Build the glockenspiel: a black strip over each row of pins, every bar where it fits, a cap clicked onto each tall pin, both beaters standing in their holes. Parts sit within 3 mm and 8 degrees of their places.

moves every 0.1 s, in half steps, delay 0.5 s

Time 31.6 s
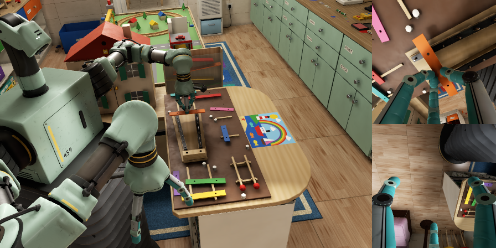C536 R472642364500600500535500594142t500418647i571541647m429541647e430602311 L486695545500600500511500401007t500523646i505497646m495497645e421636573

L496504502500502493500
L495508501500502496500
L496510500
L497510498
L498510499
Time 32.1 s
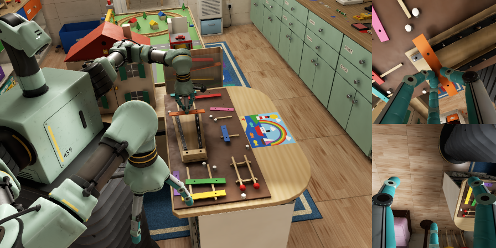C536 R472642364500600500535500594142t500418647i571541647m429541647e430602311 L486696545501600500511500401007t500523646i505497646m495497645e421636573

L498510499
L498510499
L498510499
L498510499
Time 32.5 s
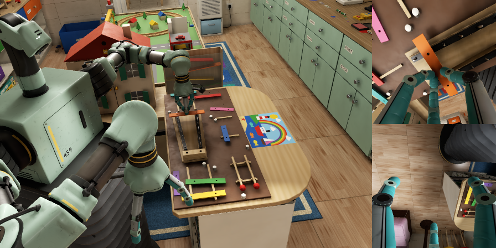C536 R472642364500600500535500594142t500418647i571541647m429541647e430602311 L485697546503600500510500401007t500523646i505497646m495497645e419637573

L498510499
L498508499
hold
hold
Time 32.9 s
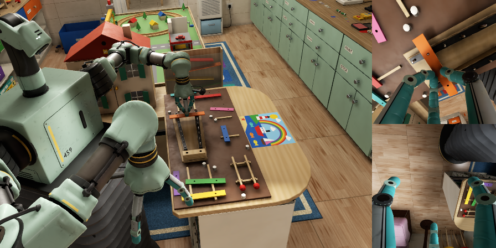C536 R472642364500600500535500594142t500418647i571541647m429541647e430602311 L486699546503600500510500401007t500523646i505497646m495497645e419637573

hold
L496500500
L496498500t500482491i480512483m520512484
L496494500t500491496i495503493m504503494
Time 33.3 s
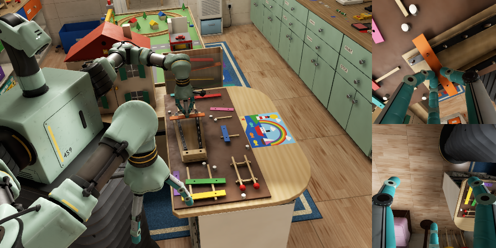C536 R472642364500600500535500594142t500418647i571541647m429541647e430602311 L486701546503600500510500401007t500523646i505497646m495496645e419638573

L496492500t500501500i512494500m488494500
L498486496t500503501i517491502m483491502
L501472482t500504501i515491503m484491503
L505460459e531492499
L513458417500502500500e560488495
L518466381500504500500e594472489
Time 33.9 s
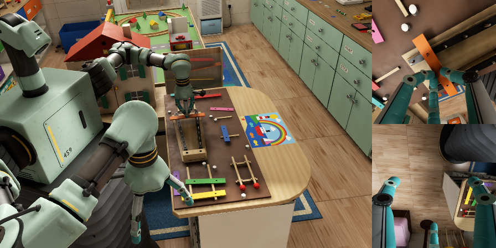C536 R472642364500600500535500594142t500418647i571541647m429541647e430602311 L486701546503600500510500401008t500523646i506496645m495496645e419638573

L523476352e629446480
L524486338500506500500e652424468
L523492331499506502500e671418448
L524496327498508503500
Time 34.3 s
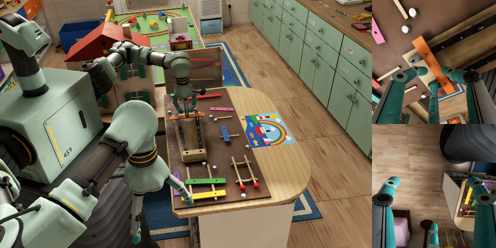C536 R472642364500600500535500594142t500418647i571541647m429541647e430602311 L486698544503600500510500401034t500526647i521488647m479488647e421637573

L524498327
L524498327498506503500
L524498327497506501500
L524498327497508501500
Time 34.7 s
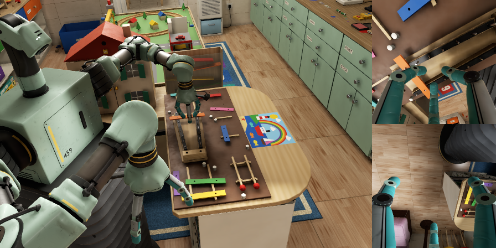C536 R472642364500600500535500594142t500418647i571541647m429541647e430602311 L490694524503600501508501400036t500526647i522487647m477487647e437630571

L525500325497508501500
L524506327499508502500e622486340
L523518336499506502500e603500340
L520532350499506502500e583514352
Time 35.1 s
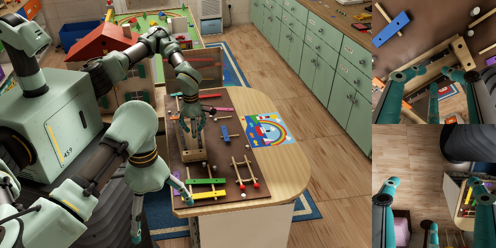C536 R472642364500600500535500594142t500418647i571541647m429541647e430602311 L495694497501600501504501400036t500526647i522487647m477487647e465618559

L514546388e558528383
L509550429
L503538467
L500522488
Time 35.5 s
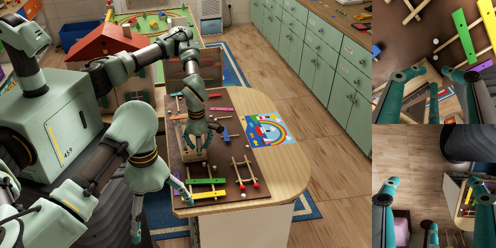C536 R472642364500600500535500594142t500418647i571541647m429541647e430602311 L499694471501600501500501400036t500526647i522487647m477487647e487614536

hold
hold
L498498499
hold
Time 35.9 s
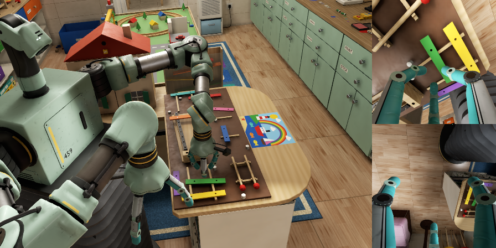C536 R472642364500600500535500594142t500418647i571541647m429541647e430602311 L502700451499600501498501400036t500526647i522487647m477487647e498617516

hold
hold
L499498502
hold
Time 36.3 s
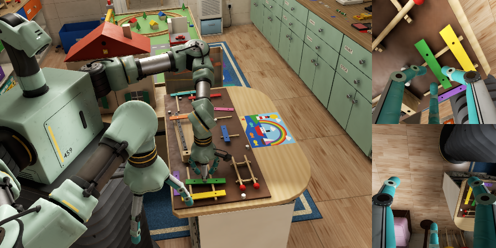C536 R472642364500600500535500594142t500418647i571541647m429541647e430602311 L502704449500600500498500400036t500526647i522487647m477487647e499619515

hold
L499498502
hold
hold
L498508499
L498518499
L498526499
L497526501
L497518501
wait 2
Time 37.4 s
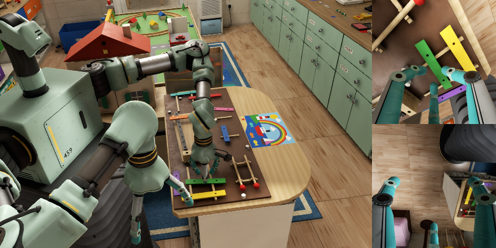C536 R472642364500600500535500594142t500418647i571541647m429541647e430602311 L503704449500600500498500400036t500526647i522487647m477487647e499619515

hold
Lt500495500i496503500m504502500
Li495503500m504503500
Lt500494500i495503500m505503500
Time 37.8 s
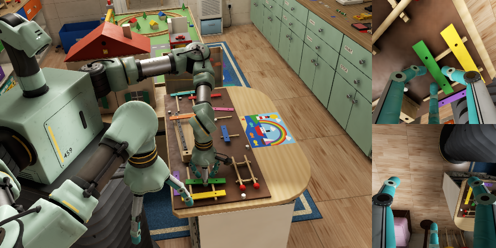C536 R472642364500600500535500594142t500418647i571541647m429541647e430602311 L503708449500600500498500400036t500526647i522487647m477487647e499621514

Lt500499500i495503500m505503500
Li494504499
Li494504499m505503499
Li494504499m505504499
Li495504499m505504499
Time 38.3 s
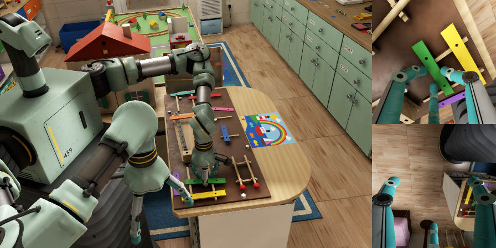C536 R472642364500600500535500594142t500418647i571541647m429541647e430602311 L503708449500600500498500400030t500523647i520488647m480488647e499622514

Li495504499m504503500
Li495504499m504503500
Lm505504500
Li500502499m505504499
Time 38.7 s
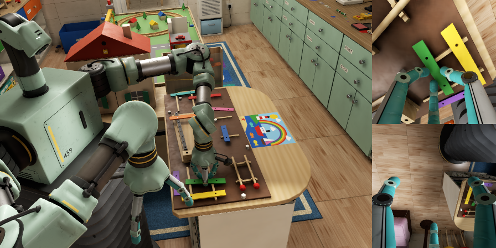C536 R472642364500600500535500594142t500418647i571541647m429541647e430602311 L503708449500600500498500400024t500523647i515490647m484490647e499622514

Lm506505499
Lm506505499
Lm506505499
Lt500493497i495504497m506506495
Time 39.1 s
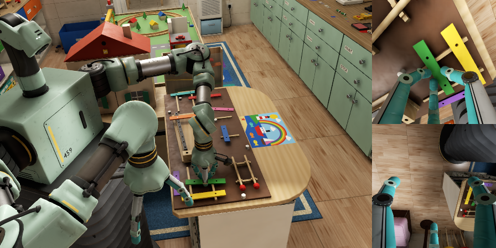C536 R472642364500600500535500594142t500418647i571541647m429541647e430602311 L503708449500600500498500400019t500524648i511492647m488492647e499622514

Lt500491497i493505496m507507494
Lt500491497i493505497m507507495
Li493505497m506507496
Lt500493498i493506496m508507495
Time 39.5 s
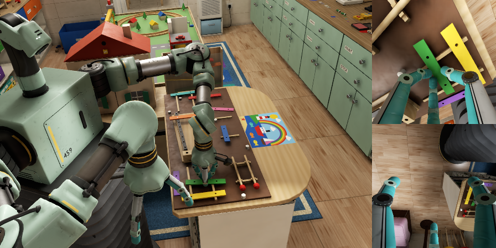C536 R472642364500600500535500594142t500418647i571541647m429541647e430602311 L503708449500600500498500400016t500524648i510493647m491493648e499622514

Lt500492497i492506495m509508494
Lt500491496i491507494m510509493
Lt500490496i490507493m510509492
L499498502t500489495i489508492m511510491
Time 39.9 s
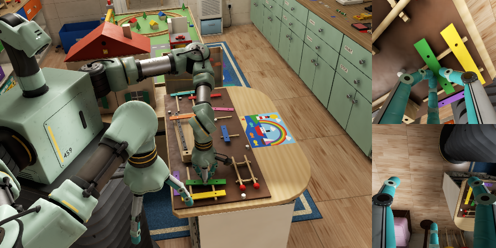C536 R472642364500600500535500594142t500418647i571541647m429541647e430602311 L503708449500600500498500400010t500520646i508494645m495494646e499622514

L498478503t500488495i488509492m512510490
L496450511i487509492m513511490
L492418537t500486494i486509491m514511489
L485398570500498500500t500485493i486509490m515511489
L477408612498496499500t500484492i485510489m516511487
L469430642498492499500t500483492i484510488m517512487
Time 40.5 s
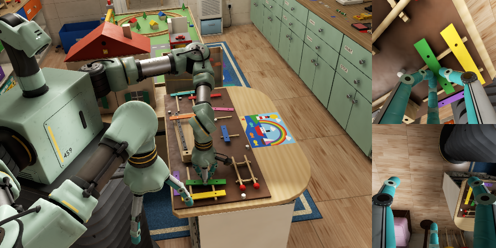C536 R472642364500600500535500594142t500418647i571541647m429541647e430602311 L503708449500600500498500400009t500521646i507494645m496494646e499622514

L467458661500492500500t500482492i483511488m518513486
L465478669500490500500t500481491i482511487m519513485
L466490672499490502500i481512486m520514484
L463496673499490502500t500480490i480512485m520514483
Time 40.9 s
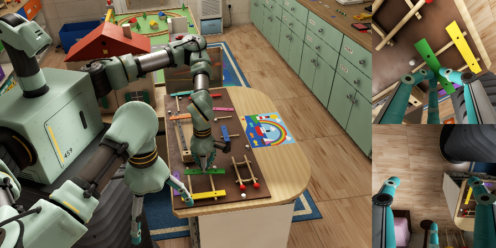C536 R472642364500600500535500594142t500418647i571541647m429541647e430602311 L502696456500600500498500400008t500521647i507495645m496495646e497616520

L463498673500490500500t500479489i480513484m521515482
L463500673500492500500t500478488i479513483m522515481
L463508668500492500500e333578577
L468516657500492500500e347572557
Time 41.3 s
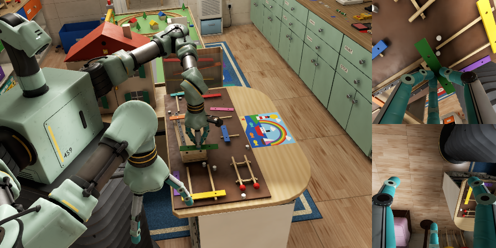C536 R472642364500600500535500594142t500418647i571541647m429541647e430602311 L497690480501600499503499400008t500521647i507495645m496495645e481613544

L473526623e386556534
L482534584e427534518
L489526547
hold
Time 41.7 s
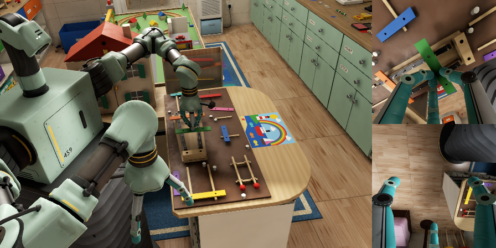C536 R472642364500600500535500594142t500418647i571541647m429541647e430602311 L492690508500600498508498400008t500521647i506495645m496495645e455621565

hold
hold
hold
hold
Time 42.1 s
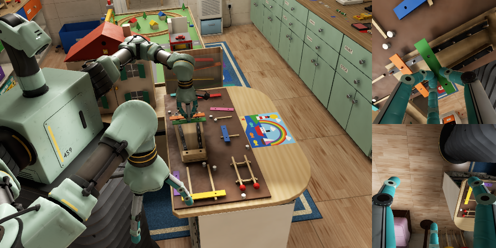C536 R472642364500600500535500594142t500418647i571541647m429541647e430602311 L488694526500600497511497401008t500521647i506495645m496495645e434631572

hold
L497500498
L495502497
L495504497
L495506497
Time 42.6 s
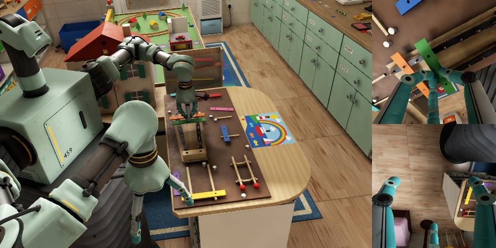C536 R472642364500600500535500594142t500418647i571541647m429541647e430602311 L488696528500600498511498401008t500521647i506495645m496495645e432632572

L497508498
L498510499
L498510499
L498510499
L497510498
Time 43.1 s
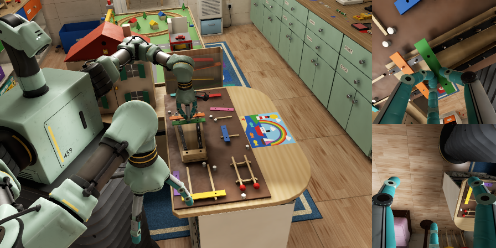C536 R472642364500600500535500594142t500418647i571541647m429541647e430602311 L488696528500600498511498401008t500521647i506495645m496495645e432632572

L498510499
L497510501
L497510501e511490497
hold
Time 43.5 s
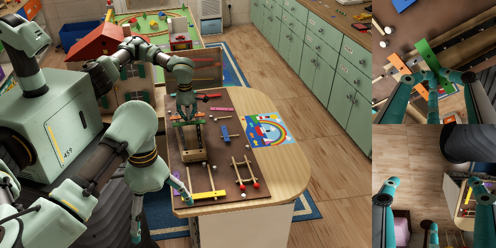C536 R472642364500600500535500594142t500418647i571541647m429541647e430602311 L488698528500600498511498401008t500521647i506495645m496495645e432632572

hold
Li479514483
hold
Lt500478489
